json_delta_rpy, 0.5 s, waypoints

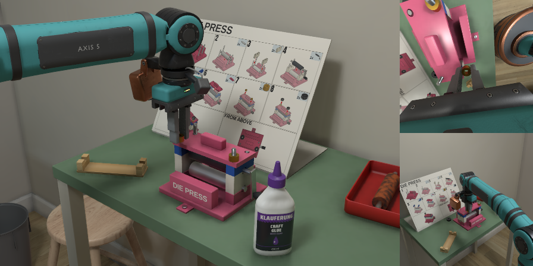R 574 -310 143, 0 0 -100, -97 26 0, 20. Camera -274 -767 578, 82 40 -41, 43 -90 -1

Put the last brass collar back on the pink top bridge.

{"arm": {"position": {"x": 74.4, "y": -1.3, "z": 20.8}, "rotation": {"roll": 0.0, "pitch": -0.2, "yaw": 0.1}, "grip": 0.11}}
